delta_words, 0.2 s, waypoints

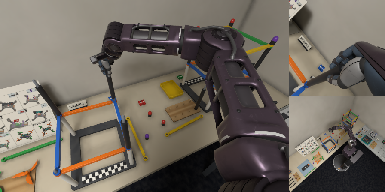R -150 356 457, -1 100 -1, -63 0 78, 13, tips 13 24 104, 20 47 105, 5 51 105, -8 36 47, -17 34 44. Base. Head -23 47. Camera 1480, 0 73 68, 100 0 0

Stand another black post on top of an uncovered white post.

R right 1 down 2 near 1 close 12t502511497i499493497m500496498r500500500l500501500 E500501
